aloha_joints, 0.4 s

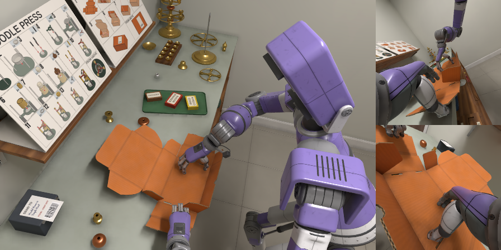R joints 61 40 -62 125 25 -78 47, 416 -63 20, -6 -3 -100, 91 40 -7, 72, tips 15 3 124, 21 89 126, 4 91 125, -12 91 122. L joints 23 44 5 107 104 -76 -70, 395 214 73, 11 -43 -90, -22 87 -45, 74, tips 15 -2 124, 21 -91 125, 4 -91 125, -12 -92 122. Torso joints 409. Base. Camera 326 689 1000, 13 -71 -69, -96 -26 8
[0.401, 0.764, 0.095, 1.861, 1.812, -1.324, -1.222, 0.77, 0.015, -0.002, 0.124, 0.021, -0.091, 0.125, 0.004, -0.091, 0.125, -0.012, -0.092, 0.122, 1.069, 0.702, -1.085, 2.185, 0.431, -1.359, 0.816, 0.75, 0.015, 0.003, 0.124, 0.021, 0.089, 0.126, 0.004, 0.091, 0.125, -0.012, 0.091, 0.122, 0.409, 0.000, 0.000, 0.000]

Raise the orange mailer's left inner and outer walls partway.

[0.620, 0.797, -0.071, 2.029, 1.735, -1.341, -0.938, 0.75, 0.015, -0.004, 0.125, 0.021, -0.090, 0.126, 0.004, -0.091, 0.125, -0.012, -0.091, 0.122, 1.072, 0.692, -1.094, 2.147, 0.460, -1.358, 0.799, 0.83, 0.015, 0.003, 0.124, 0.020, 0.089, 0.125, 0.005, 0.104, 0.127, -0.012, 0.091, 0.122, 0.409, 0.000, 0.000, 0.000]
